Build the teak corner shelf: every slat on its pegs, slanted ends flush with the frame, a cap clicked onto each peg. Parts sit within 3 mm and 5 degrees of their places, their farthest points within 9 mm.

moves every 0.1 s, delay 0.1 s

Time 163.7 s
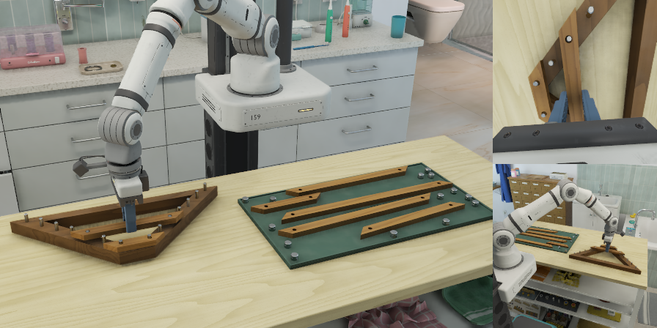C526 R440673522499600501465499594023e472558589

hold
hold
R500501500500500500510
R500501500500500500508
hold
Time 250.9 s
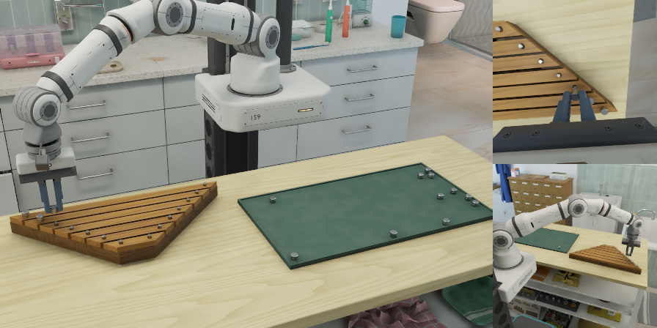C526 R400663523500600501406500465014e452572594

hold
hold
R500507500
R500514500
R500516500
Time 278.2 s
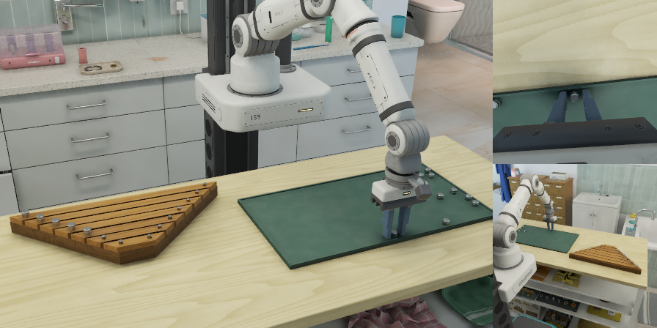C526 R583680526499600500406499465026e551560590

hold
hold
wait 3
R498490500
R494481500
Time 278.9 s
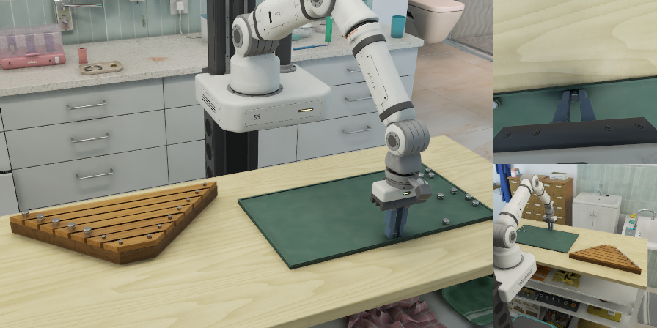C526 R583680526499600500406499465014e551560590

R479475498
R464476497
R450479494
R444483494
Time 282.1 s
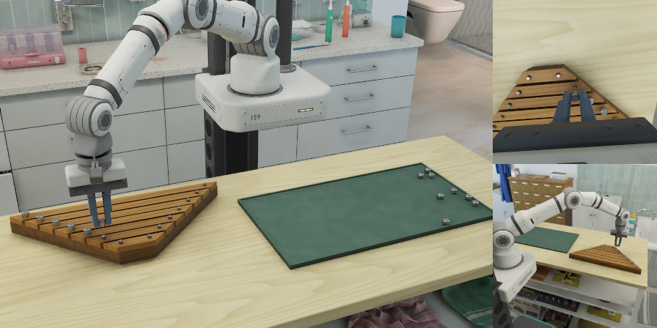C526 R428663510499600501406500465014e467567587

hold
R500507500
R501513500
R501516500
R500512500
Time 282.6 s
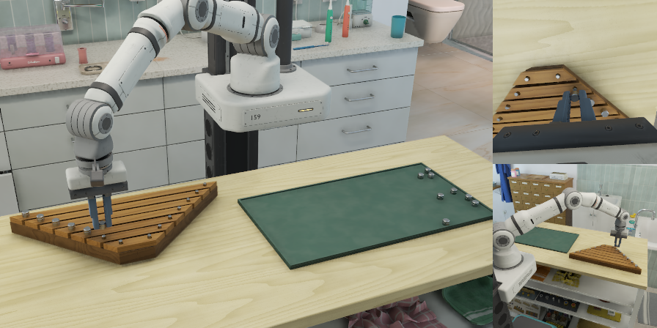C526 R428665510499600501406499465014e467569586

R500509501
R500505500
hold
R500501499
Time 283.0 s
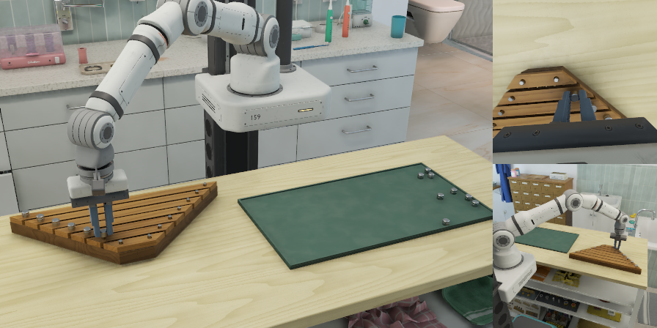C526 R428669510499600501406500465014e467571585

R500501500
R500501501
hold
R499501501
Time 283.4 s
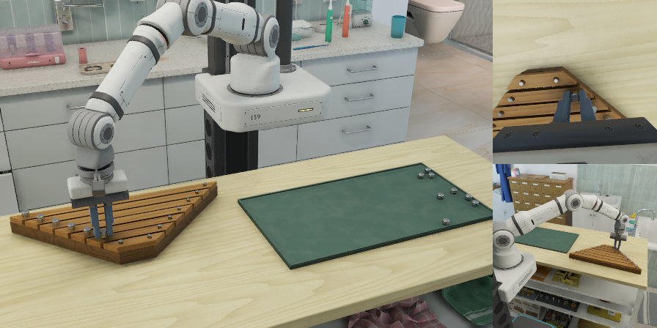C526 R428669510499600501406499465014e467571585

R499502500
R500503500
hold
hold
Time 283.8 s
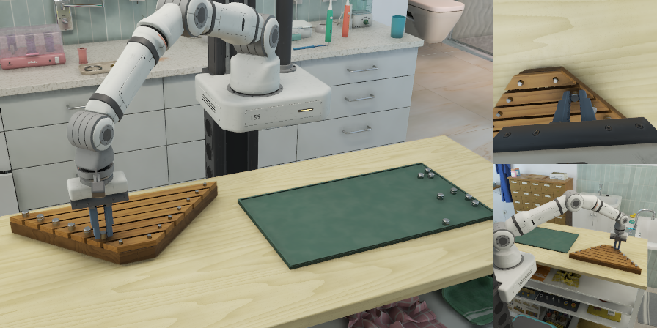C526 R428670510499600501406500465014e466571585

hold
R500500500500500500512
hold
hold
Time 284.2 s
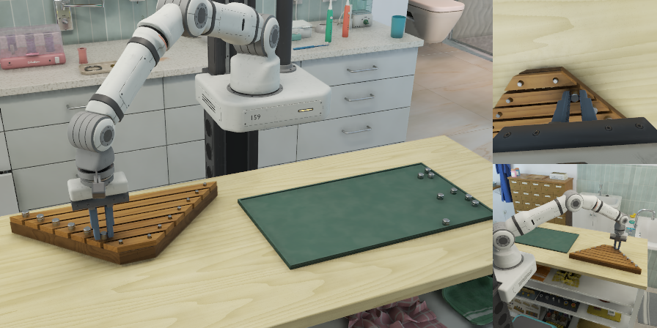C526 R428670510499600501406499465021e466571585

R500500500
R502496501
R506488501
R517480503
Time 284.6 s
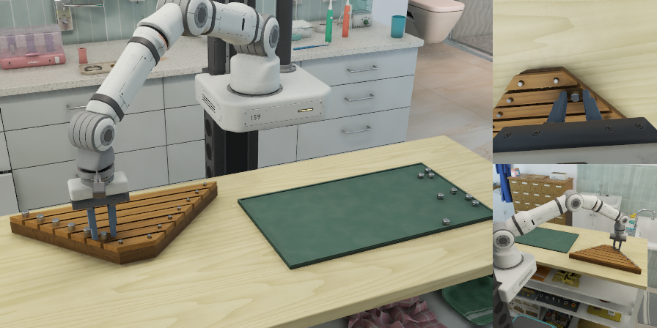C526 R429670510499600501406499465026e467571585

R532478505
R545481507
R553484509
R557488510
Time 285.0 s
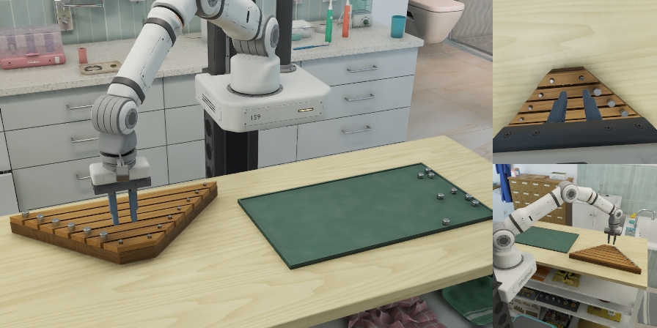C526 R442662512499600500406499465026e473560587

R559490510
R560492510
R560493509
R560494510
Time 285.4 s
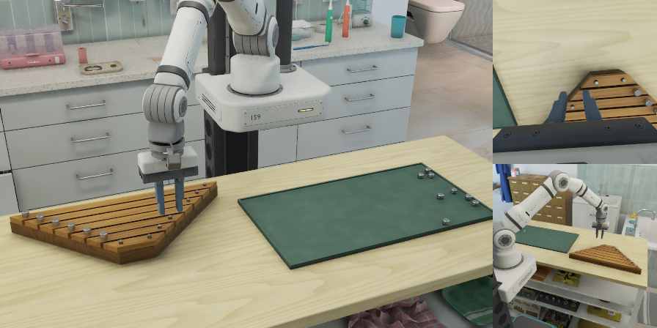C526 R466658516499600500406499465026e485548590

R559495510
R559496510
R559497509
R560498509
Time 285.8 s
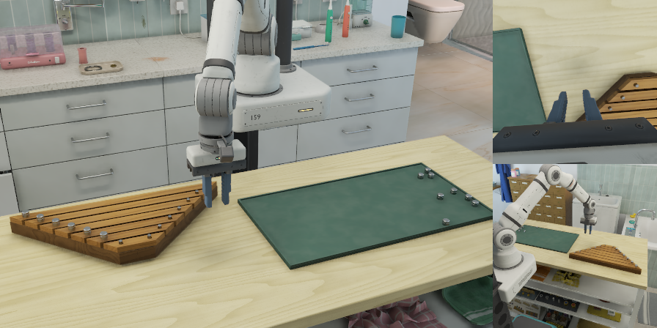C526 R489656520499600500406499465026e498541593

R560498510
R559499510
R559499510
R559500510
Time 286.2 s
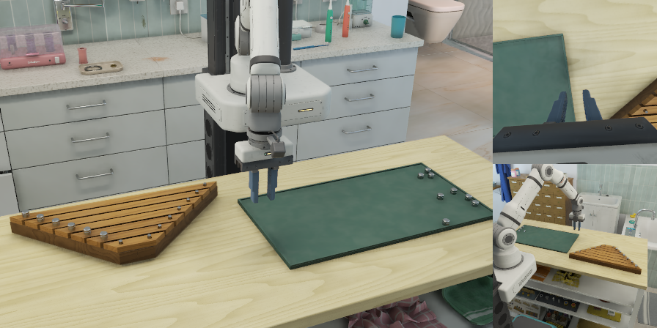C526 R513656523499600500406499465026e510537595

R560501510
R560501509
R559502509
R559502509
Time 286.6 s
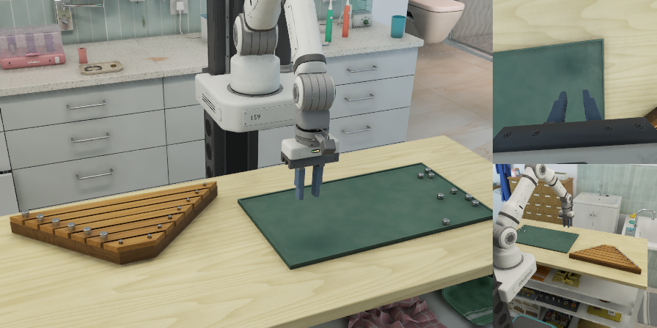C526 R537656527499600500406499465026e522537597

R559503510
R560503510
R559504510
R559505509
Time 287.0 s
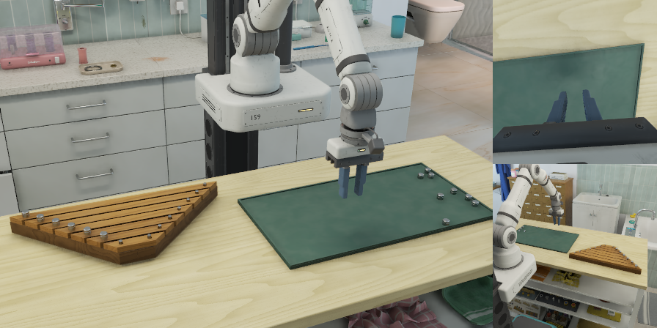C526 R561657531499600500406499465026e534539598

R559507509
R559508509
R559509510
R559510510
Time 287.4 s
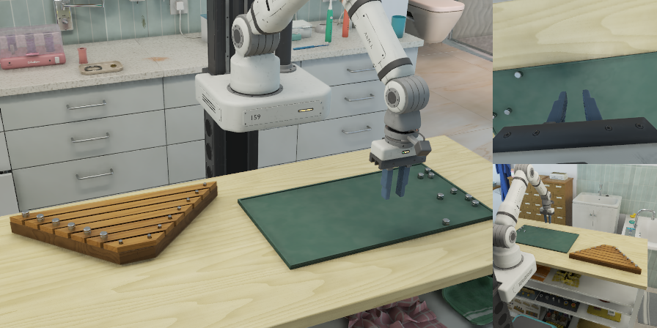C526 R585660534499600500406499465026e547544599

R558512510
R554516509
R548520507
R537521505
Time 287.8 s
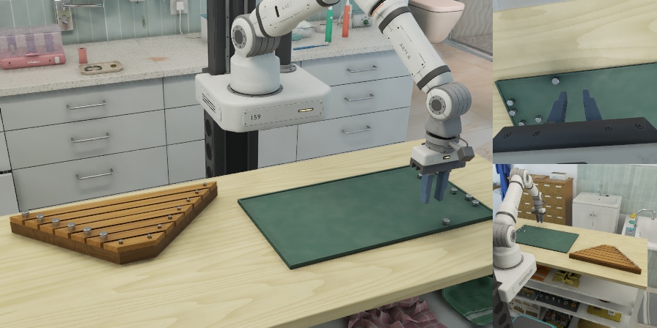C526 R607666538499600500406499465026e560553600

R523520504
R510514502
R503507501
hold
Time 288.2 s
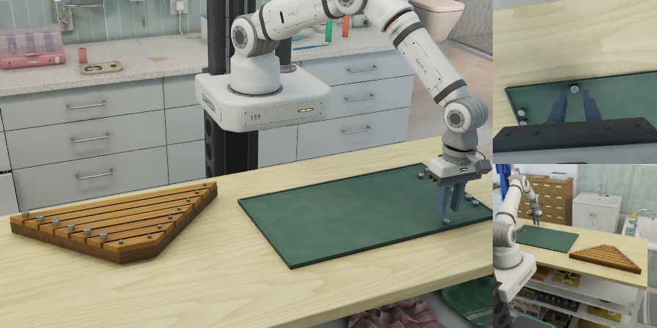C526 R615673539499600500406499465026e567562599

hold
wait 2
R499506500
R499512500
R499516500
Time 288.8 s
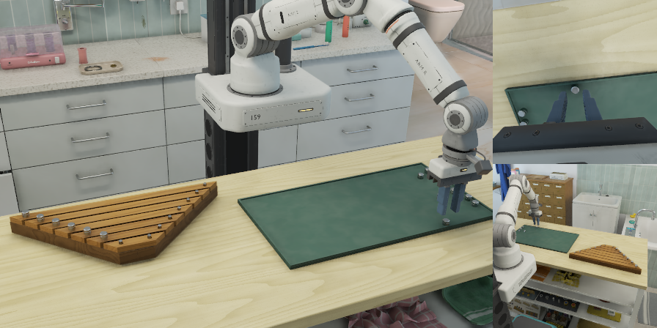C526 R616673539499600500406499465026e567562599

R500515500
R500511500
R500507500
hold
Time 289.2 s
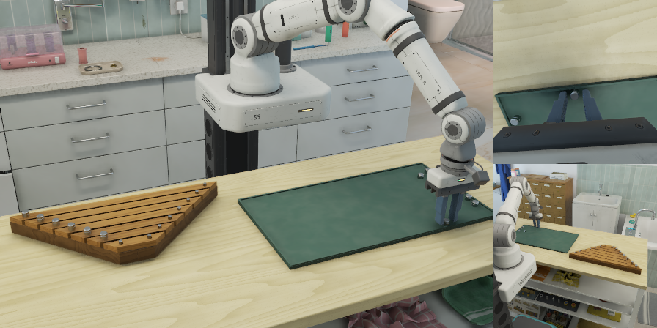C526 R615679539499600500406499465026e568566598

hold
hold
R500500500500500500474
hold
hold
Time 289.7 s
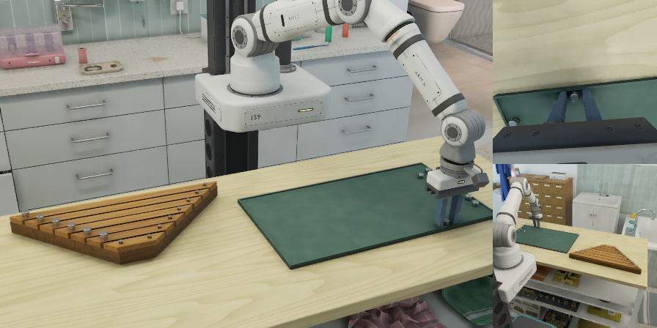C526 R615680539499600500406499465026e568567598

hold
hold
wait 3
R498490500
R493481499
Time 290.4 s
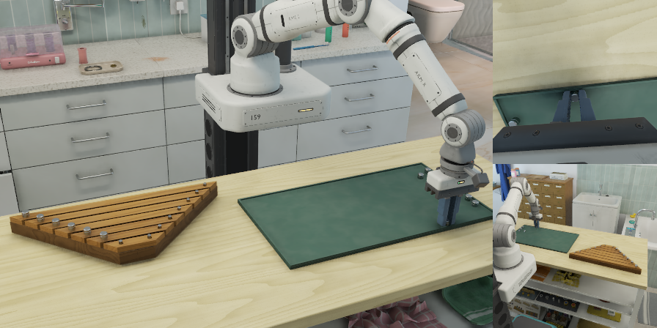C526 R615680539499600500406499465014e568567598

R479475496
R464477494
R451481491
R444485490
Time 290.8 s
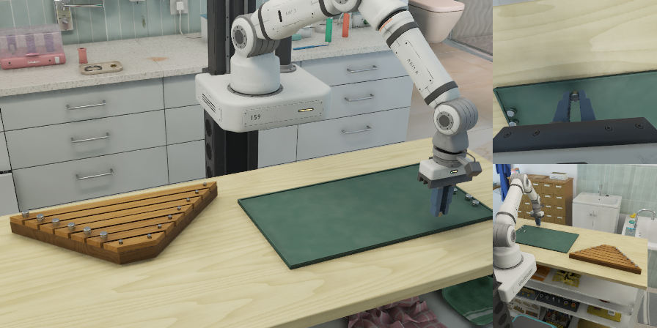C526 R608672538499600500406499465014e563559598

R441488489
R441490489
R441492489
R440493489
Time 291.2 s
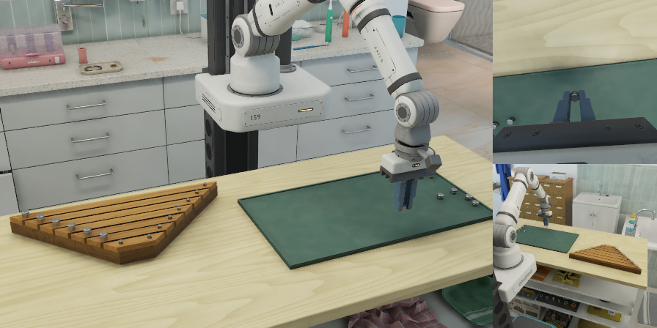C526 R585667533500600500406500465014e550549597

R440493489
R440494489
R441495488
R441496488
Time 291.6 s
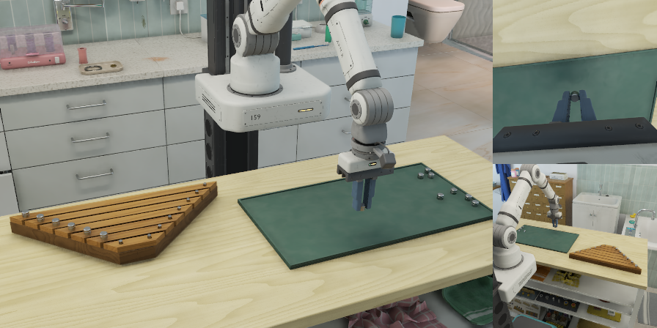C526 R561664529500600500406500465015e537544595

R441496489
R441496489
R440497489
R440497488
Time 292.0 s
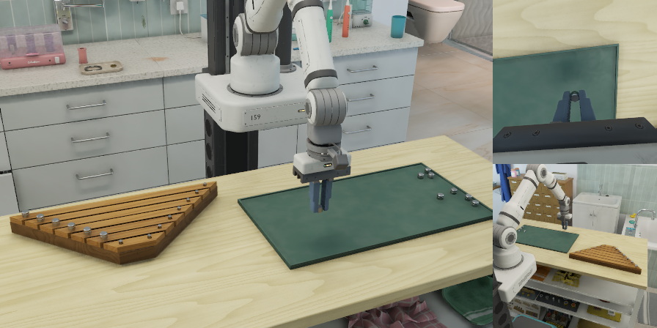C526 R538663525500600500406500465014e524542593

R440497489
R441497489
R441498489
R441499488
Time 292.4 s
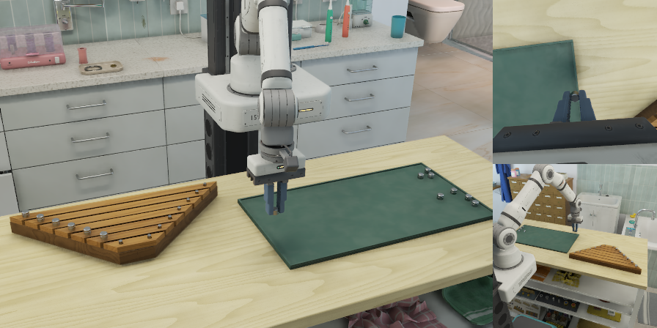C526 R514662520500600500406500465014e512542591

R440499488
R440499488
R441499489
R441499489
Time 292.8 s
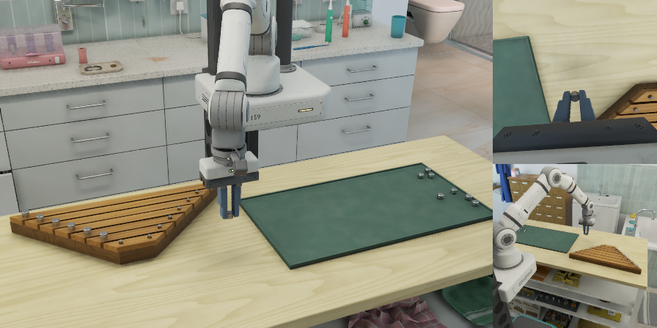C526 R490661516500600501406500465014e499546589

R441499489
R440500488
R440500489
R441501489
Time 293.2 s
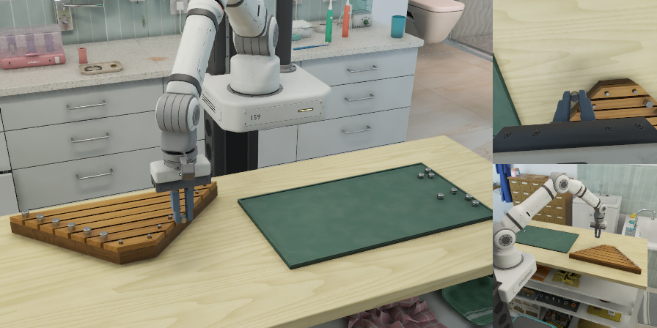C526 R466661511500600501406500465014e487552587

R445501490
R452502491
R463502493
R475503495
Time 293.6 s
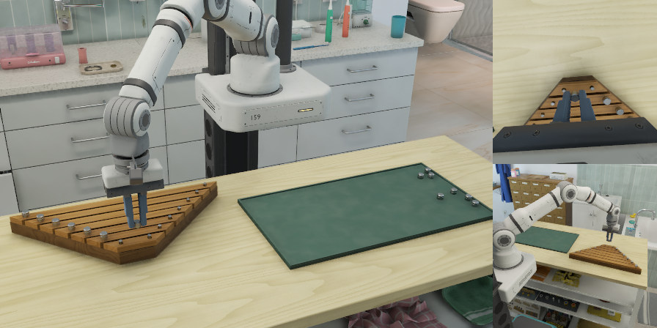C526 R444662507500600501406500465014e475562585

R487502497
hold
hold
hold
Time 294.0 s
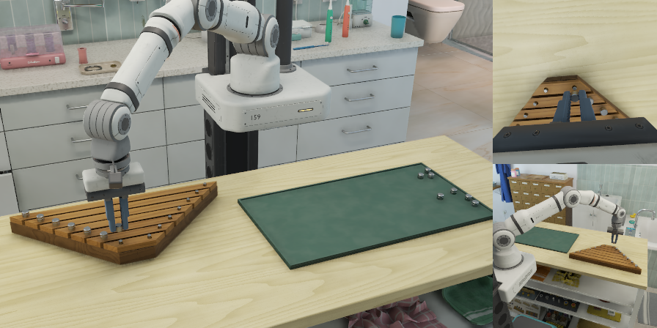C526 R437663506499600501406499465014e472567584

hold
R500507500
R500513500
R500516500
R500512500
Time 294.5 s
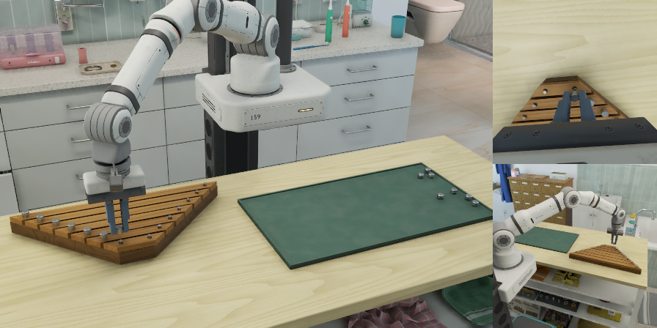C526 R438665506499600501406499465014e472569584

R500508500
R500505500
hold
R501501500
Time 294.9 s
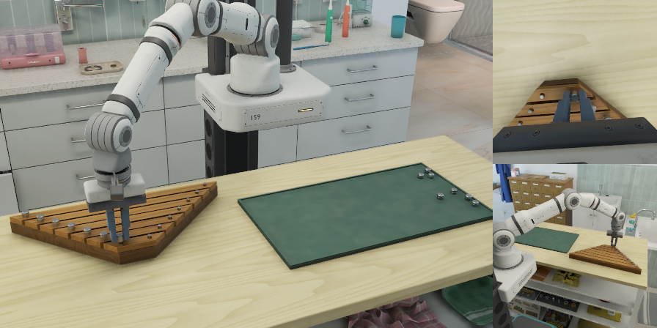C526 R438669506499600501406499465014e471571583

hold
R500501501
hold
R499501500
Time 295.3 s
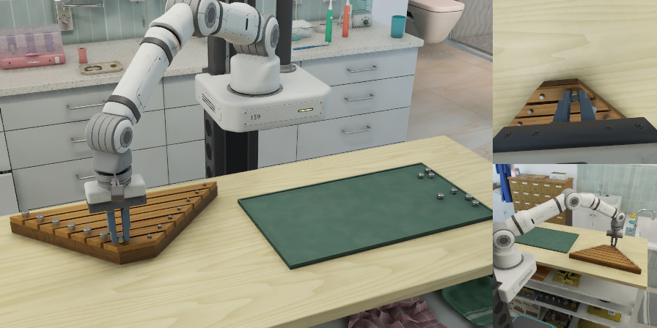C526 R438670506499600501406499465014e472571583

R499502500
R500503500
hold
hold
